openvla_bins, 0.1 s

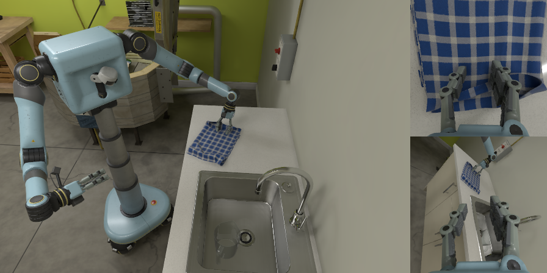R -392 154 1053, 60 -33 73, 59 -42 -69, 41. L 106 -33 1665, -23 87 43, -88 -38 29, 43. Camera 2031, -1 -74 -68

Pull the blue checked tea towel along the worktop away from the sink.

128 128 128 128 128 128 100 132 120 136 130 126 126 106
